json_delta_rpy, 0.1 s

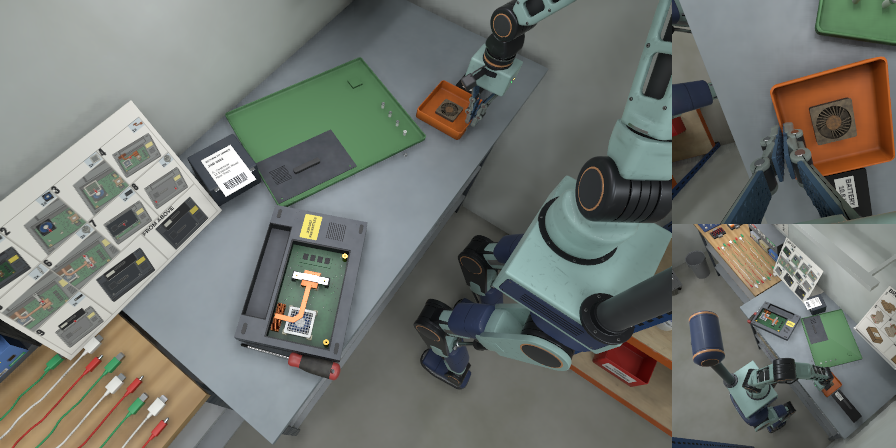R 346 -209 36, -1 0 -100, 100 1 -1, 2. Base. Camera 177 574 884, 27 -36 -89, -79 -61 0

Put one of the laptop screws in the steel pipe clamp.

{"arm": {"position": {"x": -5.5, "y": 0.2, "z": -0.6}, "grip": 0.00}}
